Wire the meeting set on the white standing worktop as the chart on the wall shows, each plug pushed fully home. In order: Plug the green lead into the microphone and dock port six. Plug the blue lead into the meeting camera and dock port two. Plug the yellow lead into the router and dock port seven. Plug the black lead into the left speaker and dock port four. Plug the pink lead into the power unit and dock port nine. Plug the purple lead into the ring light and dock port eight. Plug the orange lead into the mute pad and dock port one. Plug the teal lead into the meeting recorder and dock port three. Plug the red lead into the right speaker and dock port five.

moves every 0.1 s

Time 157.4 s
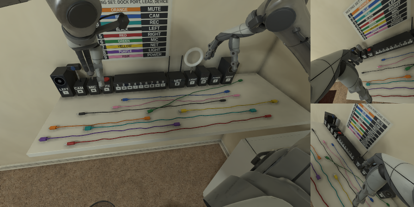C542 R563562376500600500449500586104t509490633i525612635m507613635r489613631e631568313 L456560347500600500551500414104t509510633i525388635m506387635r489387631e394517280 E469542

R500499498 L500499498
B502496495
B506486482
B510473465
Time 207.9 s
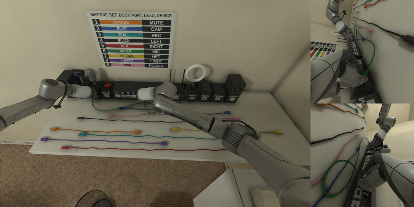C547 R485650398495576564400493500001t517539633i517564636m507549568r489546560e578616311 L406651402502576565400502501001t517462634i517438636m507451567r489453560e370586292 E500547

Rt504532486 L501500500t504465483
R503502508t504532485 Lt504466485i506532484
R503502507t504532485 Lt503474490i505525489
Rt504532485 Lt502482494i503518493r500499499
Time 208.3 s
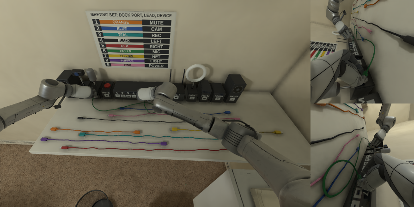C547 R485650398495576564400493500001t517539633i518564636m507549568r489546560e578616311 L406651402502576565400502501002t516463635i517437636m507451567r489453560e370586292 E500547

Rt504532485 Lt502480493i504520493
Rt504532485 Lt502481494i503518494
Rt504532485 Lt502481494i503518493r500501501
Rt504532485 Lt502481494i502519493
Rt503526489i505471486 Lt501485495i502515494
R502502505t501510497i502488496 L501500500t500494498i500506498r500499499
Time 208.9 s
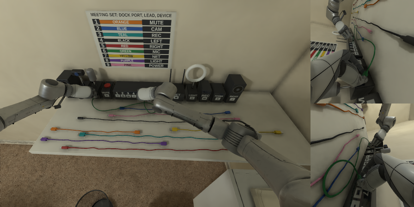C547 R485650398495576564400493500002t517539633i518564636m507549568r489546560e578616310 L406651402502576565400502501003t516463635i518436636m507451567r489454560e370586292 E500547

R502501503t500499500i500501500 Lt500501500i500499500
R502500501 L501499499
R501499499t500499500 Lt500501500i500499500
R500496496i500500499 L501495497
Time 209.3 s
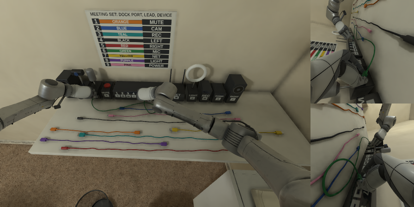C547 R485651397495576564400493501005t516536633i518566636m507549568r489546560e578616309 L406651400502576565400502501006t516465635i517434636m507451567r489453559e369586290 E500547

R501492494t500498500i500501500 L501490495t500502500i500498500m500500501r500500501
R501486489i500502500 L501485490t499505499i499494499m500502503r500502503
R502481483 L501481483t500504499m500501504r501503507
R506476477500502500500i499501499m500501503r500498505 L504475475500498500500i499498499m500501508r501503507
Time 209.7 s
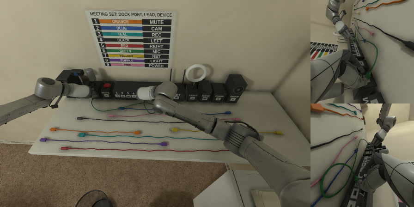C547 R485646393495576565400493501007t516535633i518568636m507549568r489546560e581616308 L406646397502576565400501501011t515469634i517430636m507453570r489455562e366582286 E500547

R512472473500504500500m500498507r500497507 L509471470500494500500m500499506r500502507
R526477475500509500500t500499501i499500500m500496507r500498508 L517476473500489500500t500499500m500500504r500501505
R540486481499514500500m499499507r500499506 L525485481500485500500m499500502r500500504
R547494488499516499500i500499500r500500504 L530493489499483500500i500501500m499500502r500500502
